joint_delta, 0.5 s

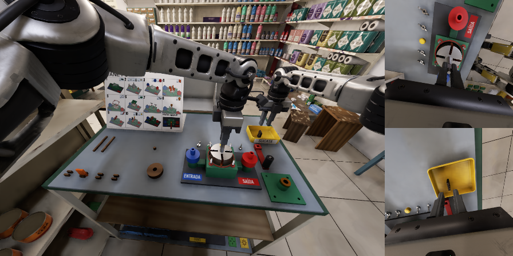R joints 97 36 -108 45 -76 84 16, 588 -363 107, 0 0 -100, -14 -99 0, 22. L joints 117 -14 -116 66 -52 74 -29, 427 -122 166, 1 0 -100, -99 14 -1, 10. Torso joints 366. Base. Head -3 38. Camera 127 -5 452, 79 -4 -62, -5 -100 0

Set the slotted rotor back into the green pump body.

R500501500502500500501500 L489496493502492488504491 B500500500 E500499
